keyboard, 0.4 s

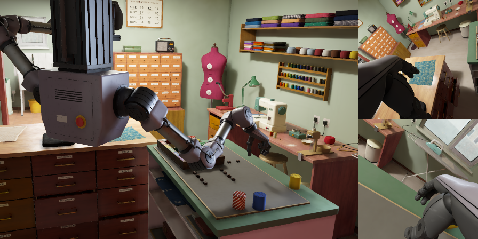R 393 534 1533, -1 100 1, 96 1 28, 59, tips 15 10 125, 24 84 126, 5 83 125, -11 40 66, -27 37 60. L -546 167 1793, 0 100 0, -42 0 -91, 96, tips 15 12 123, 26 -105 124, 5 -106 125, -16 -106 122, -40 -102 103. Base. Camera 1545, 1 24 97, 100 -3 0

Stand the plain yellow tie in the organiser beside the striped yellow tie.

R> d63 s66 e12
